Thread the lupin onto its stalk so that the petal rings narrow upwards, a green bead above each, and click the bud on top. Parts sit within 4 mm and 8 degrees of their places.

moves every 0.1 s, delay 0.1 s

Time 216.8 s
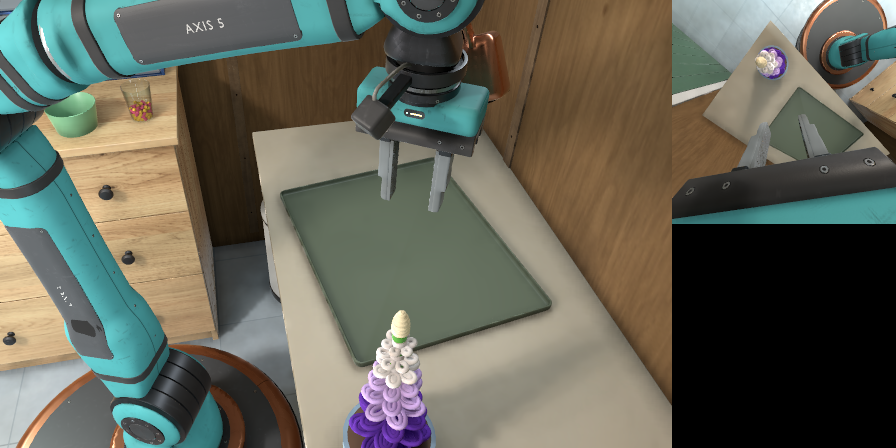C542 R520601370500600500408500538040

done
